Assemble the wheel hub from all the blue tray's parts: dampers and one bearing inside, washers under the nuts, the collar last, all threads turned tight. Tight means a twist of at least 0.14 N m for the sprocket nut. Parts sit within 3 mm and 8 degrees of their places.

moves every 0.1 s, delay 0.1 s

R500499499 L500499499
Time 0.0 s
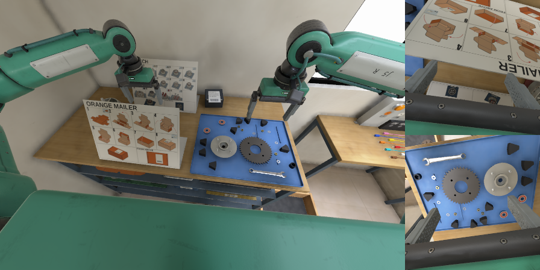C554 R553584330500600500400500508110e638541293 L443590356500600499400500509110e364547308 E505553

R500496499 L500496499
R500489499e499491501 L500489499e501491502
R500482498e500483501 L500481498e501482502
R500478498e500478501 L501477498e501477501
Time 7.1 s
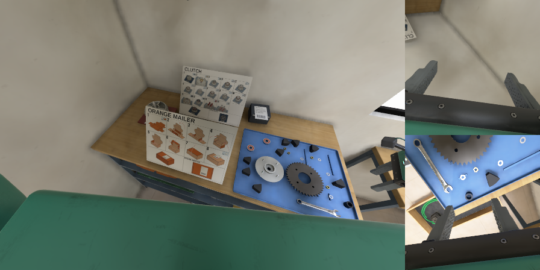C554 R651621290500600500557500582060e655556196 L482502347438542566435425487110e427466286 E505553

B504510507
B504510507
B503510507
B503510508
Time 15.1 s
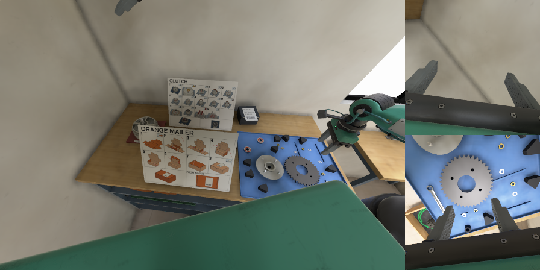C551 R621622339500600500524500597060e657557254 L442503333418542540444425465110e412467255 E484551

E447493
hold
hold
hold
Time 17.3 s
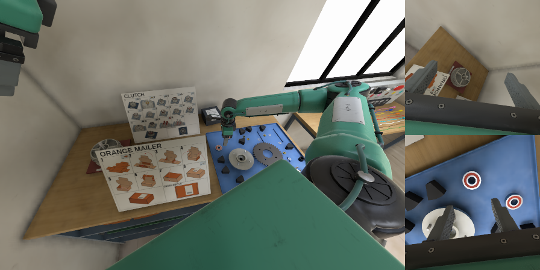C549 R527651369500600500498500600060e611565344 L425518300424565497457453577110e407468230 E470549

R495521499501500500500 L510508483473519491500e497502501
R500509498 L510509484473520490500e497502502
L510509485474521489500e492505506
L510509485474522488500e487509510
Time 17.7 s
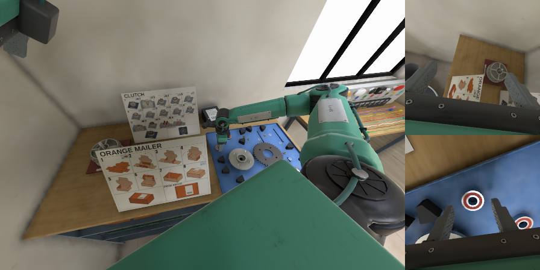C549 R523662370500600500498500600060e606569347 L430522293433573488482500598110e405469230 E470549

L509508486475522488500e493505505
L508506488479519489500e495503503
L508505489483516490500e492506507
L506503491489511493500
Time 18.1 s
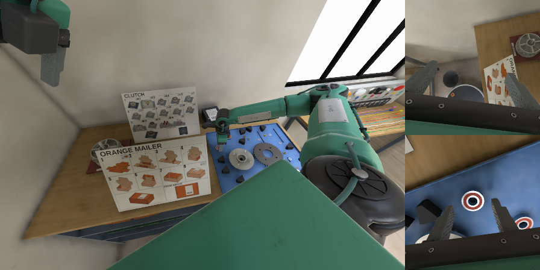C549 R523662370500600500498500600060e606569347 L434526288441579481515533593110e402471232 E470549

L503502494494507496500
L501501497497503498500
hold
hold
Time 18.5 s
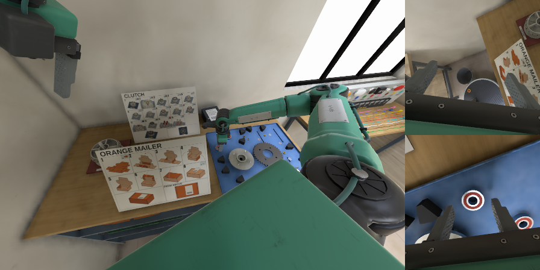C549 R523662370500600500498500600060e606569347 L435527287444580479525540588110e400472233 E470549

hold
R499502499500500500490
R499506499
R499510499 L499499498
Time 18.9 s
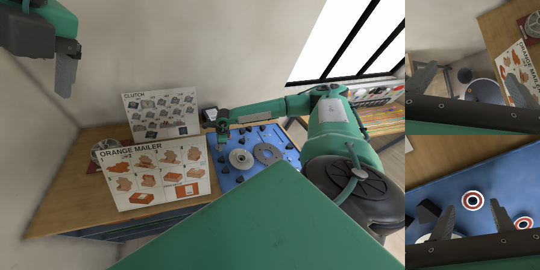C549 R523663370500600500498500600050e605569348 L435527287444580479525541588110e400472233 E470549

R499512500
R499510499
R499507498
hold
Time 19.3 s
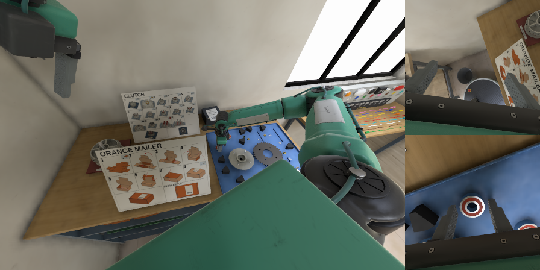C549 R523667370500600500498500600050e604571348 L435527287444580479525541588110e400472233 E470549

R500500499
hold
hold
R500499499500500500482
hold
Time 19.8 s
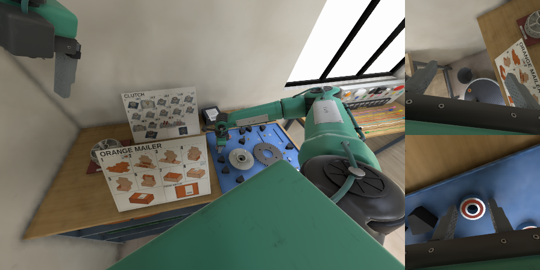C549 R523668370500600500498500600050e604571348 L435527287444580479525540588110e400472233 E470549

hold
hold
R500497499
R500492499
R499483499500500500490
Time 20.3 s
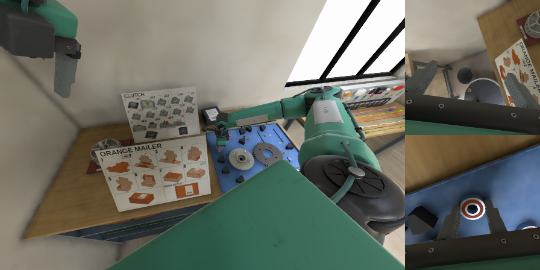C549 R523668370500600500498500600039e604571348 L435527287444580479525541588110e400472233 E470549

R498469499
R495456501500502500500
R487452510500506500500
R476452520500510500500
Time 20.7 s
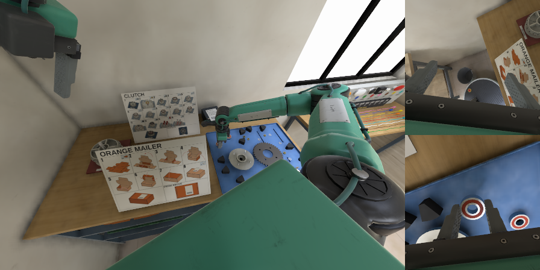C549 R522656370500600500499500600038e606568347 L435527287444580479525541588110e400472233 E470549

R466460528500511500500e470488519
R461468533501511500500
R461473533501510500500
R466477528500508500500
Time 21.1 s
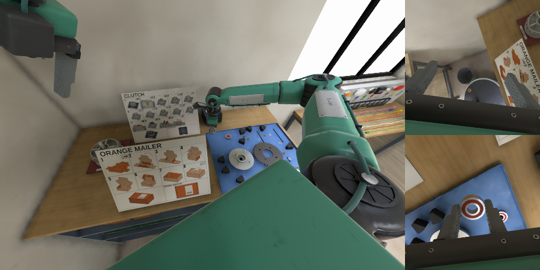C549 R509639382500600500514500599038e596563353 L435527287444580479525541588110e400472233 E470549

R476483519501505500500
R486489511501503500500
R494495504
hold
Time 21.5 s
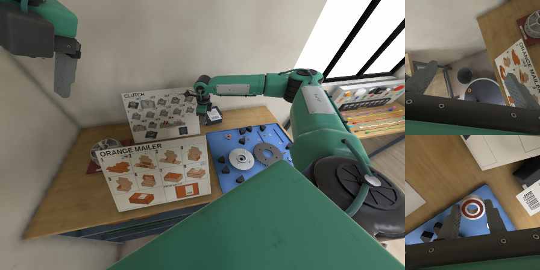C549 R499632391500600500523500597038e585561358 L436527287444580479525540588110e400472233 E470549

hold
hold
hold
B500500501
B500500507
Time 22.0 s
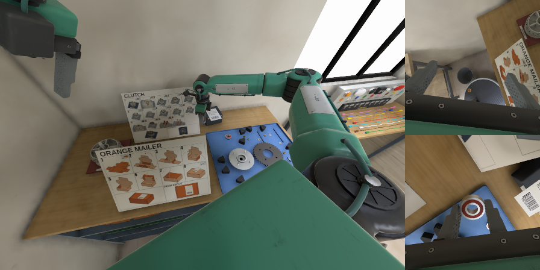C549 R498632392500600500523500597038e585561358 L436527287444580479525541588110e400472233 E470549

B500500519
B500500533
B500500546
B500500557
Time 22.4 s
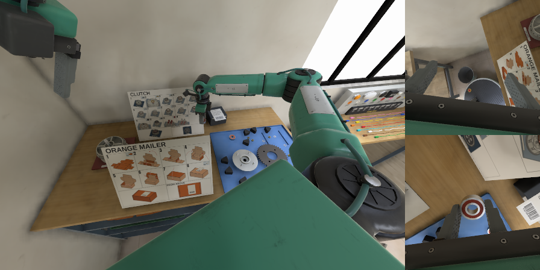C549 R498632392500600500523500597038e584561358 L435526287444580479525541588110e399472233 E470549

B500500566
B500500572
B500500576
B500500576
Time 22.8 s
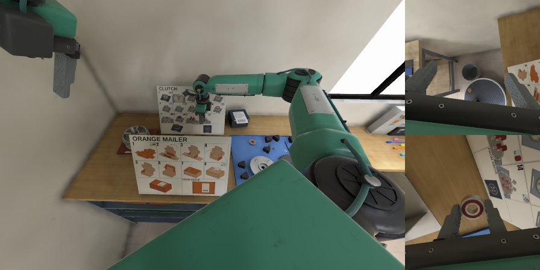C549 R498632392500600500523500597038e585561358 L435527287444580479525541588110e400472233 E470549

B500500573
B500500568
B500500560
B500500551
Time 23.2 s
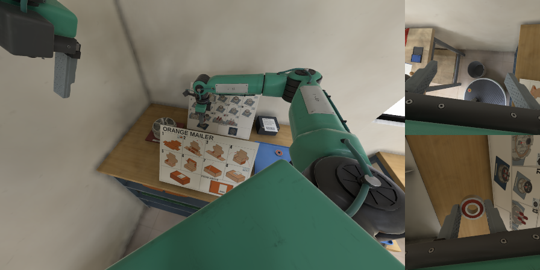C549 R498632392500600500523500597038e585561358 L436527287444580479525540588110e400472233 E470549

B500500539
B500500525
B500500511
hold
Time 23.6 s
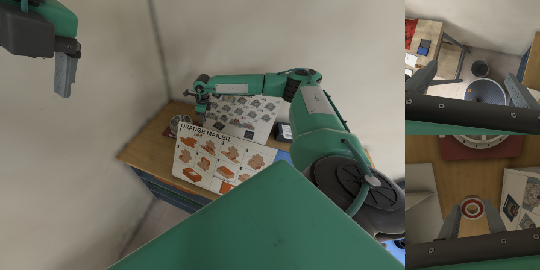C549 R499632392500600500523500597038e585561359 L436527287444580479525540588110e401472233 E470549

hold
R494499502500501500500
R485498507500502500500
R472498514500506500500
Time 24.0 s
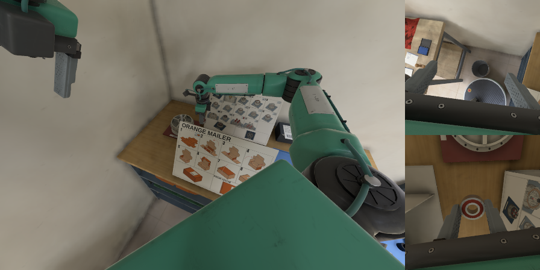C549 R496632393500600500524500597038e581562359 L436526287444580479525541588110e400472233 E470549

R462499522501511500500
R454499527501514500500
R450498529501515500500
R452499528501514500500
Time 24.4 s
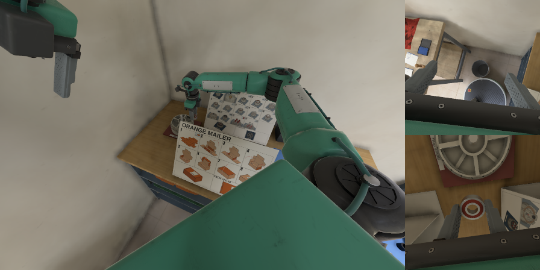C549 R483632401500600500537500593038e567563363 L435527287444580479525540588110e400472233 E470549

R458501524501512500500
R472505516501508500500
R487508507
R497506502
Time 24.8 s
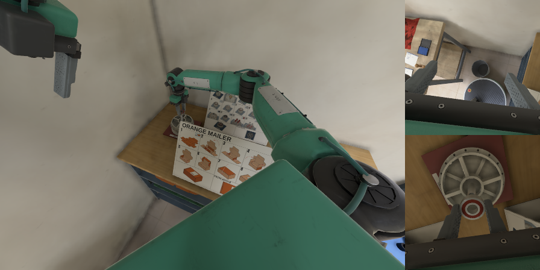C549 R466633411501600499552500585038e545565364 L436527287444580479525540588110e401472233 E470549

R500501500501500501500
hold
hold
hold
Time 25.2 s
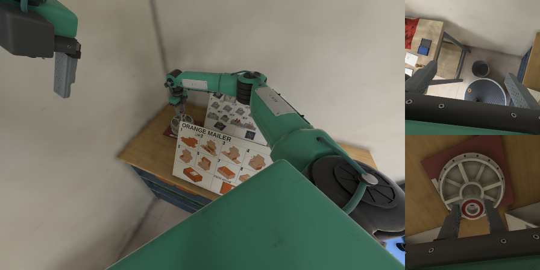C549 R465635412500600500553500585038e544566364 L436526287444580479525540588110e400472233 E470549

hold
R500499498
hold
R500499498
hold
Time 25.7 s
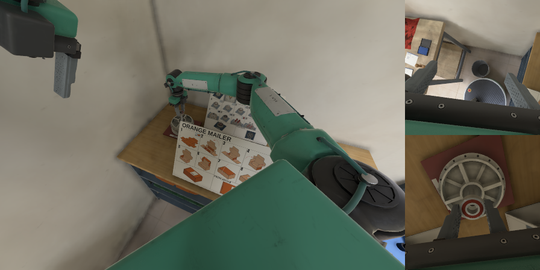C549 R465635412500600500553500585038e544566364 L436527287444580479525540588110e400472233 E470549

hold
R499504498
R499510498
R500516498
R500518499
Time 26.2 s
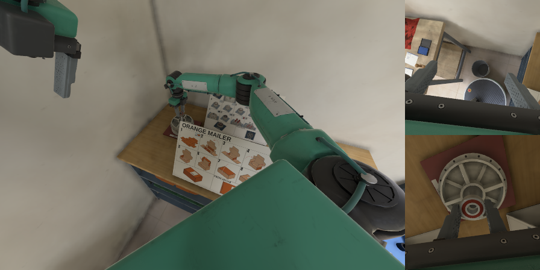C549 R464639412500600500553500585038e543568363 L436527287444580479525540588110e400472233 E470549

R499521498
R499519498
R500514498
R500510498
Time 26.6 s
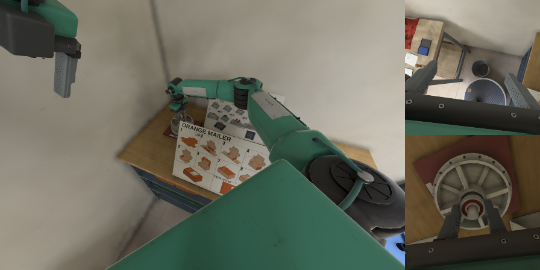C549 R464647412500600500553500585038e542572363 L436527287444580479525541588110e400472233 E470549

hold
R499500499
hold
hold
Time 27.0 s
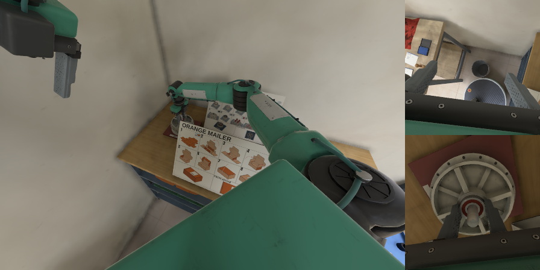C549 R464650412500600500553500585038e541573362 L436527287444580479525540588110e400472233 E470549

R499498498500500500510
R499498498500500500509
hold
R501499499
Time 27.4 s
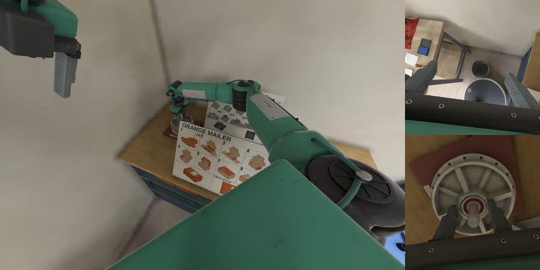C549 R464650412500600500553500585047e541573362 L436527287444580479525540588110e400472233 E470549

hold
hold
R500497499
R500491498
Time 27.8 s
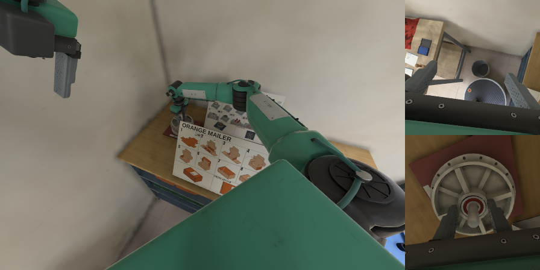C549 R464650412500600500553500585047e541573362 L436527287444580479525540588110e400472233 E470549

R501482498
R508469496
R518462492500499500500e523479504
R537472485e542482503
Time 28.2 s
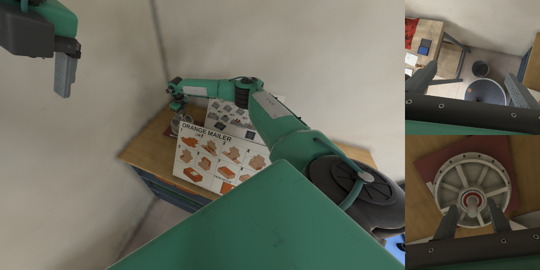C549 R466643411500600500553500585047e545570363 L436527287444580479525540588110e401472233 E470549

R553489479500498500500
R562499476499497500500
R563499475499496500500
R562500475499496500500
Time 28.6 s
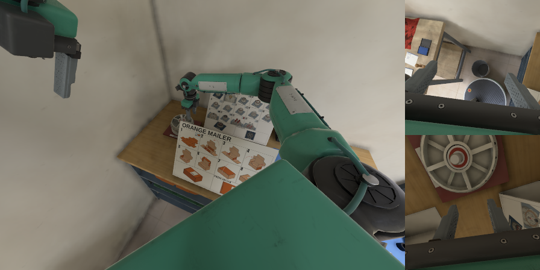C549 R485635404500600501550500587047e568564363 L436527287444580479525540588110e400472233 E470549

R561500475499496500500
R561500475499495499500
R562499475499495499500
R562499475500496500500
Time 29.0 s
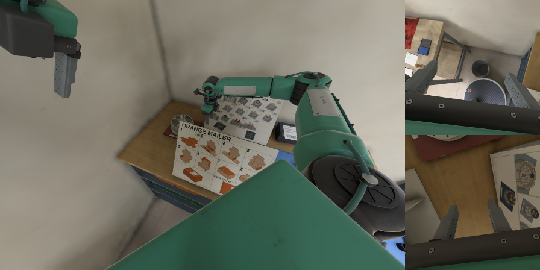C549 R515635393500600500543500590047e601562351 L436527287444580479525541588110e400472233 E470549

R563500476500496500500
R561500476499496500500
R561499476499496499500
R561498475500495499500
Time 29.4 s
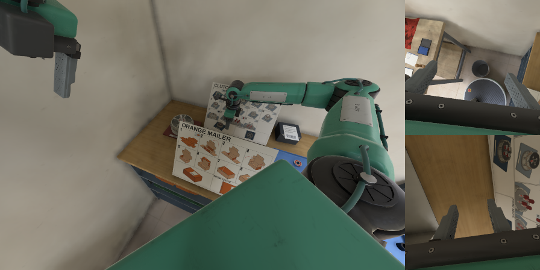C549 R538636385499600500539500592047e618561339 L435527287444580479525541588110e400472233 E470549

R561499475500495500500
R562499476499496500500
R561499476499496500500
R560499476500496499500e528495448 Le501501503
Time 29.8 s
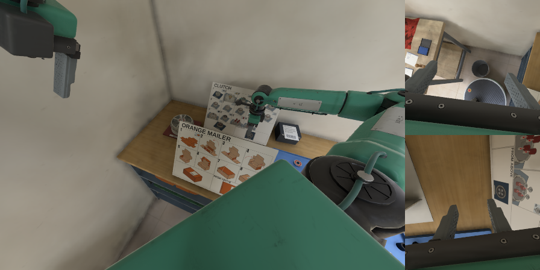C549 R565636375500600500532500595047e635558318 L435527287444580479525541588110e399472233 E470549

R561499476500496499500
R560498476500496500500
R562498475500496500500
R561499476500496500500e512495450
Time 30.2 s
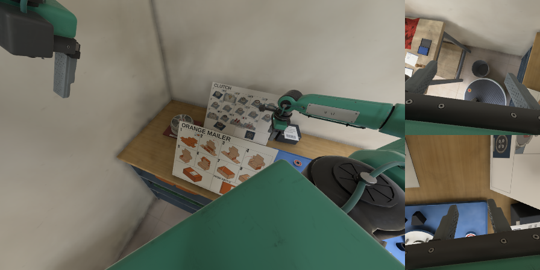C549 R594636365500600500526500597047e648554288 L435527287444580479525541588110e399472233 E470549

R561499476499496499500e509497452
R561499476500495499500e505494457
R561499476500495500500e503494458
R561499476500496500500e501496463
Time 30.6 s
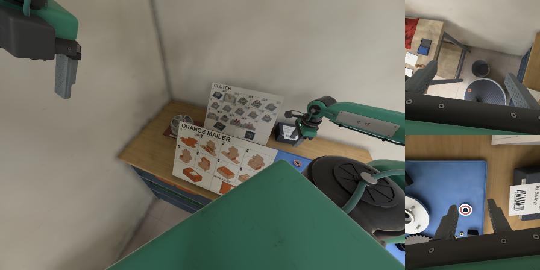C549 R617636356500600500520500598047e650553273 L435527287444580479525540588110e399472234 E470549

R560503476500496499500e500497469
R556514477500496499500e499499478
R551527479500497500500e500505488
R536539486500498500500e500511499 Le501500501
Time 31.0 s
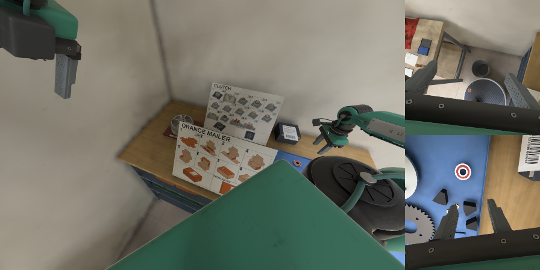C549 R646640346500600500513500599047e650552258 L435527288444580479525540588110e399472234 E470549

R521544491500498499500e501511509
R509537495
R502522498
R500510498
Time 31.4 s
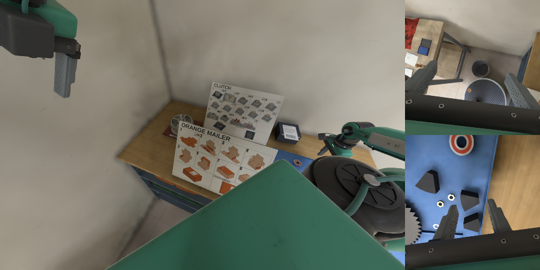C549 R654656343500600500511500599047e650556260 L435527288444580479525541588110e399472234 E470549

hold
hold
hold
hold
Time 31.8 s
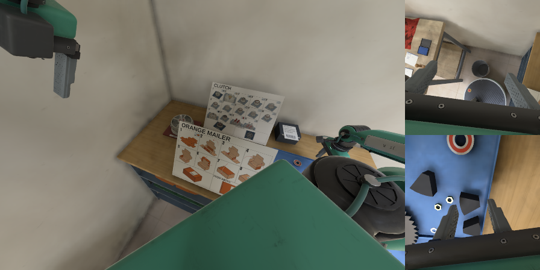C549 R654658343500600500511500599047e650557262 L435527288444580479525540588110e399472234 E470549

hold
R499499500
hold
hold
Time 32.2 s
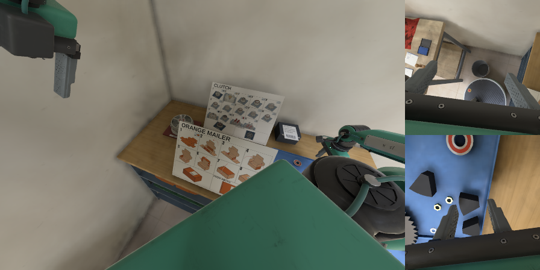C549 R654658343500600500511500599047e650557262 L435527288444580479525541588110e399472234 E470549

R500498499
hold
R500499499
R503497498500501500509
R508494496
R520493491500504500500
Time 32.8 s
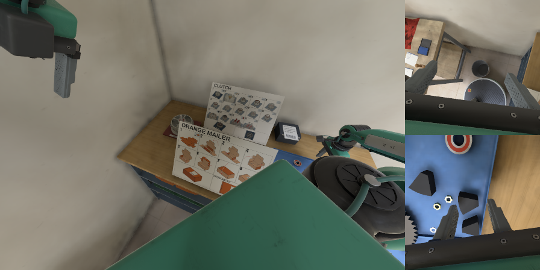C549 R655658343500600500512500599047e650556262 L435527288444580479525541588110e399472234 E470549

R534495486500508500500e500504489
R536500485501509500500
R526505489501506500500
R513505494
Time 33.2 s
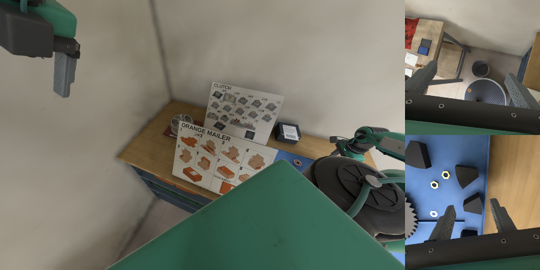C549 R669658338500600500522500597056e650558258 L435526288444580479525540588110e399472234 E470549

hold
R500499499
hold
hold
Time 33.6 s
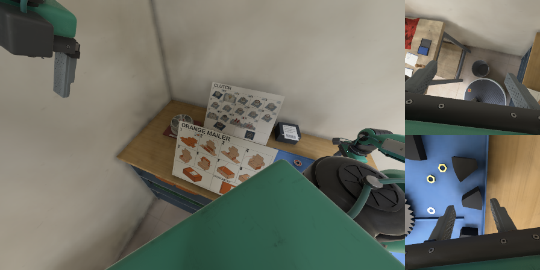C549 R670658337500600500523500597056e650558258 L435527288444580479525541588110e399472234 E470549

hold
R500502499500501500490
R500506499
R499509499
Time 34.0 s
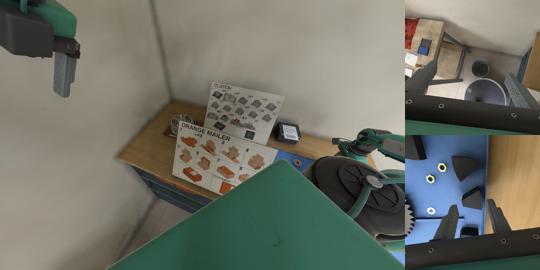C549 R670659338500600500523500597046e650558258 L435526288444580479525540588110e399472234 E470549

R499510499
R499509499
R500506498
R500502498500500500500
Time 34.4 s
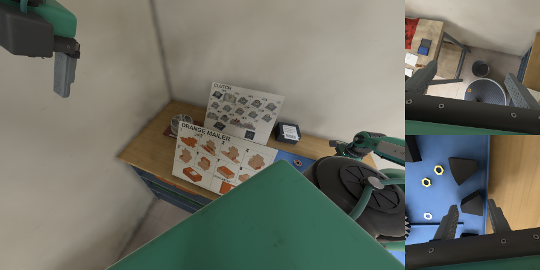C549 R670664338500600500524500597046e650560260 L435527288444580479525541588110e399472234 E470549

hold
R499499499
hold
R499499499500500500483
hold
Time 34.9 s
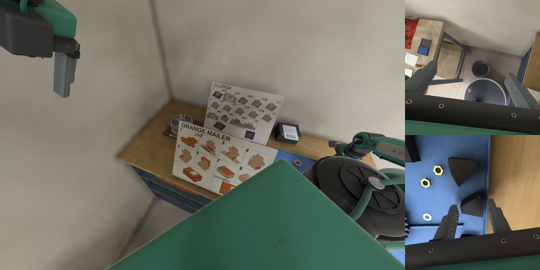C549 R670664338500600500523500597044e650560260 L435527288444580479525540588110e399472234 E470549

hold
hold
R500498498
R500494498500500500493e500503498
R500487499500500500504
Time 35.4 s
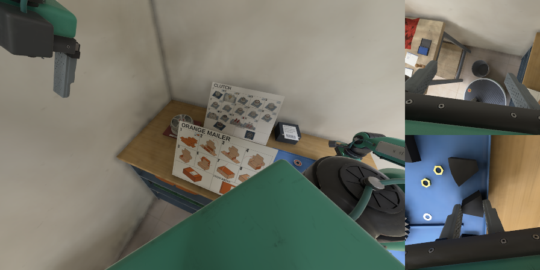C549 R670664337500600500523500597033e650560260 L435527288444580479525541588110e399472234 E470549

R499472499
R498458499e499485488 Le501500501
R491447502500499500500e499483486 Le501500501
R483442506500497500500e498482487
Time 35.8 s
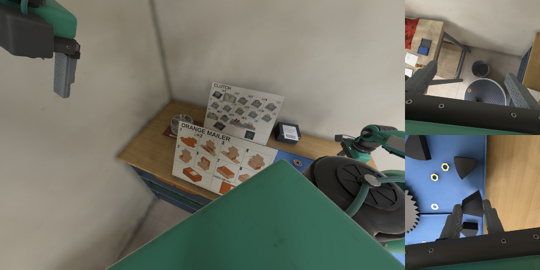C549 R670651338500600500523500597034e650556256 L435527288444580479525541588110e399472234 E470549

R469449512500495500500e499485497
R456460517500493500500
R446475521500492500500
R441487522500491501500e501498520
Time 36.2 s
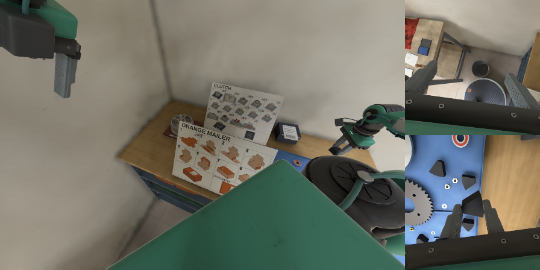C549 R652631345501600500514500599034e650548256 L435527288444580479525540588110e399472234 E470549

R439495523500491501500e502503526 Le501500500
R440498522500491501500e502506530
R439498523500491501500e501504535
R439499523500491500500e499505540
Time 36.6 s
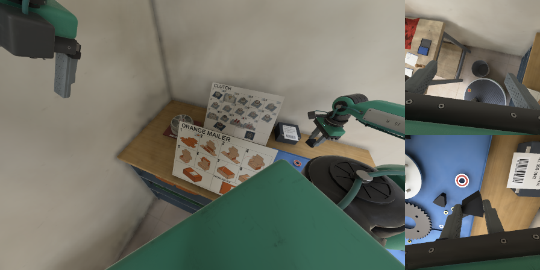C549 R626630355500600500500500600034e650550268 L435527288444580479525540588110e399472234 E470549

R439499523500491500500e497507543
R439499522501491500500e494508546
R439499522501492501500e490508550
R439498523500491501500e487509553
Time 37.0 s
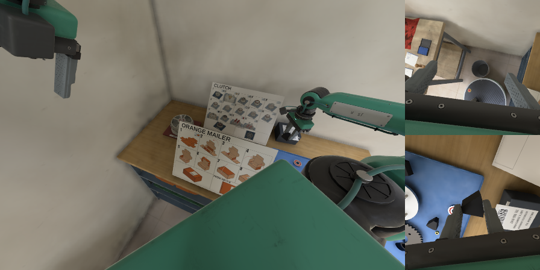C549 R600630365500600500487500599034e648553288 L435527287444580479525540588110e399472234 E470549

R440499522500491500500
R440499522501491500500
R439499522501491500500
R439499522500491500500
